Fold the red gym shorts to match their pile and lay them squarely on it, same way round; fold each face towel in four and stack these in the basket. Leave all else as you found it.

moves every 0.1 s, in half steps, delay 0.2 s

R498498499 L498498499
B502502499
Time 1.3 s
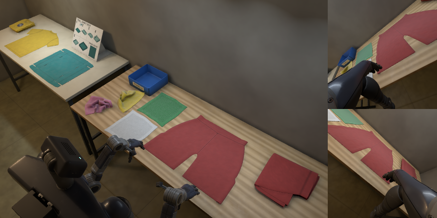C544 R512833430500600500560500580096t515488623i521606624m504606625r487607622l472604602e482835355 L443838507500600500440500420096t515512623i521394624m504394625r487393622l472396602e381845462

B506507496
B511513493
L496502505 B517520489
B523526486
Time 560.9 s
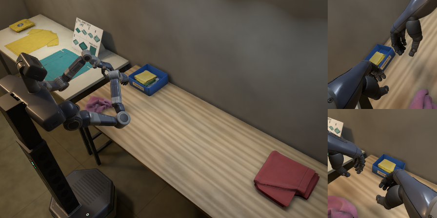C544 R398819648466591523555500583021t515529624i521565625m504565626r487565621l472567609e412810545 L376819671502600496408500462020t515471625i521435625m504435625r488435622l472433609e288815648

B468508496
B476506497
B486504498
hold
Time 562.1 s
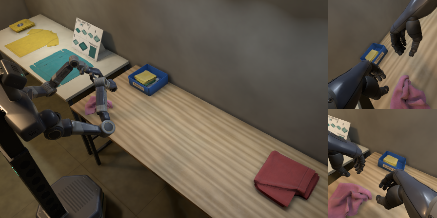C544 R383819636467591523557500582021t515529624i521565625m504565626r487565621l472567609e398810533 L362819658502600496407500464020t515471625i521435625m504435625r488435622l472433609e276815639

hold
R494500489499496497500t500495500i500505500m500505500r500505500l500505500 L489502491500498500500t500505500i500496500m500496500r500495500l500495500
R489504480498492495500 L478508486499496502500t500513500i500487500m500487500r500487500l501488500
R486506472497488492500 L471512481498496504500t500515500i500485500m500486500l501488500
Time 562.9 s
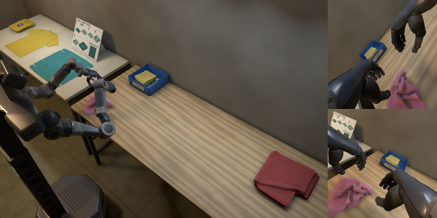C544 R381821629471594517548499587031t515524624i521570625m504570626r487570621l472572609e399812529 L355822654499600496408498460049t515485625i521420626m504421625r488421622l473420609e272820636

R478512455493480486500 L452520470498494505500
R478514455493480486500e506502476 L453520468499494506500
R478512455493478486500e508496477 L453520468499492506500
R478512455493478486500 L455520469499492506500
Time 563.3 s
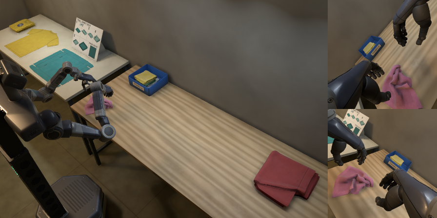C544 R377824620479597509535499594031t515524624i521570625m504570626r487570621l472572609e400813524 L346827648496600495411494456052t515487625i521420626m504420625r487419622l473417609e266827632

R478512457493480486500 L455520469499494506500
R479512460492480488500 L456520471498494504500e474522480
R480512461492482488500 L459518473498494504500e474520480
R481510463494484489500 L463516475499494506500
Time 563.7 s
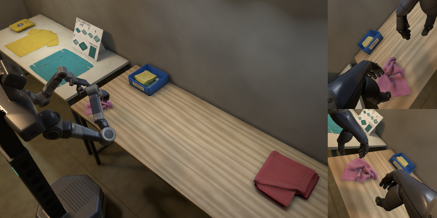C544 R372828609490600500517502598031t515524624i521570625m504570626r487570621l472572609e401813520 L334833640492600494414490450052t515487625i521420626m504420625r487419622l473417609e260832627

R483508468495486491500 L467514476499496506500
R487508475497488492500 L471512481498496504500
R490506478496490494500 L478510486499496502500
R493502486497494497500 L486506492
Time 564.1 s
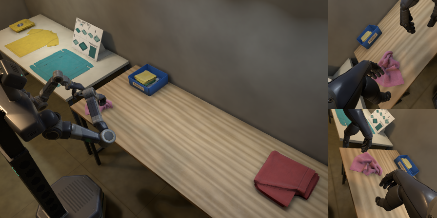C544 R369830603497600496507504600031t515524624i521570625m504570626r487570621l472572609e401813516 L328836636489599493416487447052t515487625i521420626m504420625r487419622l473417609e256836622

hold
hold
hold
Lt500516500i500508500m500507501r500509500l499510501
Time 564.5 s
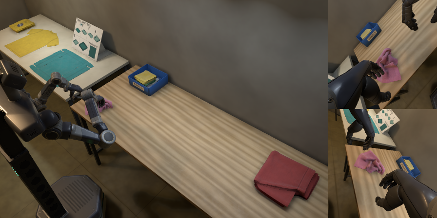C544 R369830600500600495504505600031t515524624i521570625m504570626r487570621l472572609e401813516 L325837635489599493417486446052t515487625i521420626m504420625r487419622l473417609e255837621

Lt502516500i501506501m499506502r499509501
Lt503521498i501506501m499506502r499509500
Lt502520496i501506501m500506502r500509500l501505499
Lt500518496i500506501m500508501r501509499
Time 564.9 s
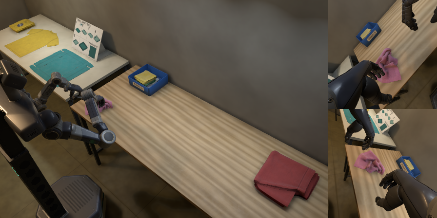C544 R369830601500600495504505600031t515524624i521570625m504570626r487570621l472572609e401813516 L325837635489599493417486446060t516500625i522425626m504425627r487427623l472426610e255837621

Lt499516494i500506500m500509499r501507499
Lt499513494i499508499m500510498l500501500
Li499509499m501510498
Li499508499r500501500
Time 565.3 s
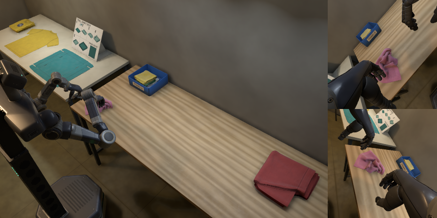C544 R369830601500600495504505600031t515524624i521570625m504570626r487570621l472572609e401813516 L325837635489599493417486446072t517520620i522432627m503434627r488436622l473430609e255837621

Li500506499
Li500504499
hold
hold
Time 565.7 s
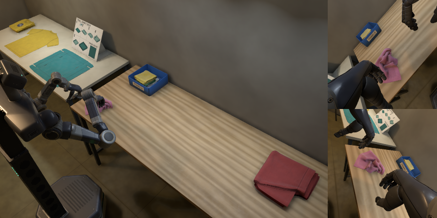C544 R369830601500600495504505600031t515524624i521570625m504570626r487570621l472572609e401813516 L325837635489599493417486446071t516528616i521442626m504443626r488437621l472430609e255837621

Le514508489
Le527518475
Le532520468
Le532518468
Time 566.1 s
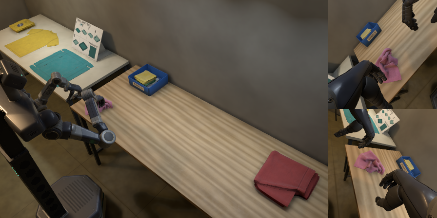C544 R368830601500600495504505600031t515524624i521570625m504570626r487570621l472572609e401813516 L325837635489599493417486446070t516528616i521443625m504443626r488437621l472430609e258839618

Le530514472
Le527512473
L499500497503498497500
L498500495508496493500
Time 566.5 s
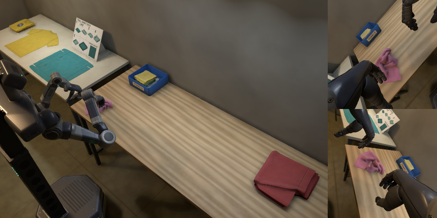C544 R369830601500600495504505600031t515524624i521570625m504570626r487570621l472572609e401813516 L325837635489599492417486446070t516528616i521443625m504443626r488437621l472430609e265843611

L498500495509496489500
L499504493510496487500
L500510491512494483500
L500512491514492482500
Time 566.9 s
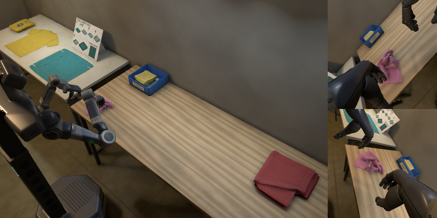C544 R369830601500600495504505600031t515524624i521570625m504570626r487570621l472572609e401813516 L326837634496600499418496443070t516528616i521443625m504443626r488437621l472430609e262846604

L500516491514492482500
L500520491515492481500
L501524492516492479500
L502528490519490478500
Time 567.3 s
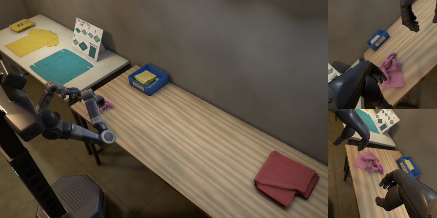C544 R369830601500600495504505600031t515524624i521570625m504570626r487570621l472572609e401813516 L327841633510599510422514439070t516528616i521443625m504443626r488437621l472430609e257851585

L502532490519490478500
L502534490519490478500
L501536492519490478500
L503538493519492478500
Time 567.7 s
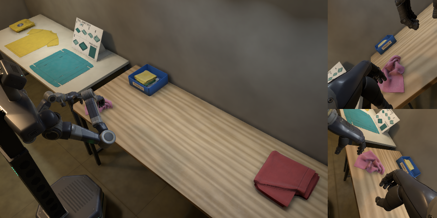C544 R369830600500600495504505600031t515524624i521570625m504570626r487570621l472572609e401813516 L328848632525594524431535437070t516528616i521443625m504443626r488437621l472430609e251847554

L509542495519494478500
L512546499520494480500
L512548503519494482500
R498500499 L513548506517494481500
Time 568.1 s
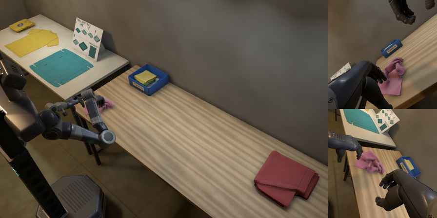C544 R369830600500600495504505600031t515524624i521570625m504570626r487570621l472572609e401813516 L330857631537584539441554440070t516528616i521443625m504443626r488437621l472430609e246839538

L511548505515496485500
L507544503514498489500
L503540503510498491500
L499536502505498494500
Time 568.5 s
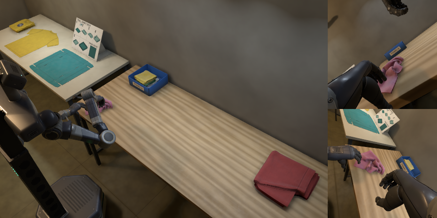C544 R369831600500600495504505600031t515524624i521570625m504570626r487570621l472572609e401813516 L333868633545575549449566445070t516528616i521443625m504443626r488437621l472430609e243839538

L497520501
L500506500501500498500
L500500500
hold
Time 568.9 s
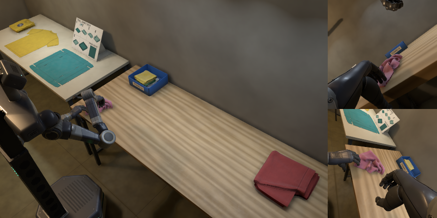C544 R369831600500600495504505600031t515524624i521570625m504570626r487570621l472572609e401813516 L333873633547572552452570446070t516528616i521443625m504443626r488437621l472430609e243840539

L498500499
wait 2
L495500496
L493500492503500499500
L491500490503500497500
